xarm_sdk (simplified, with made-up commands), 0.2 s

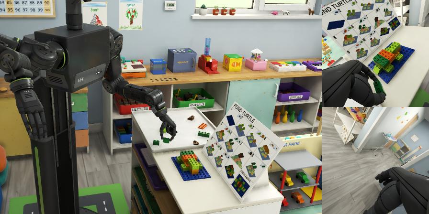R 276 -442 421, 0 0 -100, 92 -39 0, 81, tips 13 -10 103, 18 89 104, 3 90 105, -11 90 102, -24 88 86. L 366 253 98, -2 -31 -95, -89 -43 16, 16, tips 13 -20 104, 13 -60 105, 5 -38 53, -9 -35 47, -18 -35 43. Base. Camera 1013 -1094 910, -42 82 -40, 88 47 5
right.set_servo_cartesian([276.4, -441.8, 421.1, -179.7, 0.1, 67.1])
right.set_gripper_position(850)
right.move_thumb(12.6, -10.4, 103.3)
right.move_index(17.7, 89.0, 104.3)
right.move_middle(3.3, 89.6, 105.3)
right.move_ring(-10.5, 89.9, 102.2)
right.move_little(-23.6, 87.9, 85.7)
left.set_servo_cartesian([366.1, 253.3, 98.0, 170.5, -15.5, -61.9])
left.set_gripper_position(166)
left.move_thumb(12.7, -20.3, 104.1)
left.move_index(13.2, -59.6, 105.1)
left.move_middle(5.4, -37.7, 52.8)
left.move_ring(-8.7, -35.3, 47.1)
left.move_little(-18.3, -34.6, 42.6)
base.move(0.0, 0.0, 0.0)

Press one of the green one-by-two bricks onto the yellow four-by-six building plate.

right.set_servo_cartesian([276.4, -441.7, 421.1, -179.7, 0.2, 67.1])
right.move_thumb(12.5, -10.3, 103.3)
left.set_servo_cartesian([389.4, 233.5, 99.2, 168.9, -15.5, -73.0])
left.set_gripper_position(2)
left.move_thumb(13.8, -31.6, 101.3)
left.move_index(14.8, -48.6, 103.0)
left.move_middle(5.4, -37.8, 52.7)
left.move_ring(-8.9, -35.5, 47.0)
left.move_little(-18.0, -34.6, 42.4)
